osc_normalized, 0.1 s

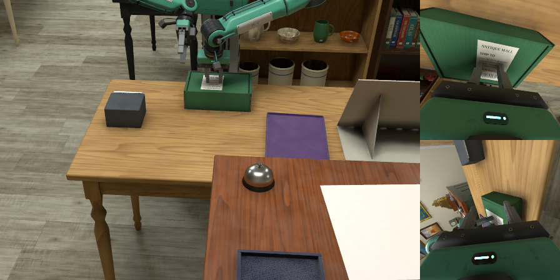R 506 -67 133, 82 7 -57, -57 -4 -82, 63. L 587 67 89, -25 -2 -97, 9 -100 0, 35. Base. Camera 2155 299 954, -80 -13 -58, -16 99 0

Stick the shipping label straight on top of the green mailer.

[0.038, -0.124, 0.027, 0.000, 0.000, 0.000, -0.46, -0.022, -0.002, 0.030, 0.000, 0.000, 0.000, 0.37, 0.000, 0.000, 0.000]
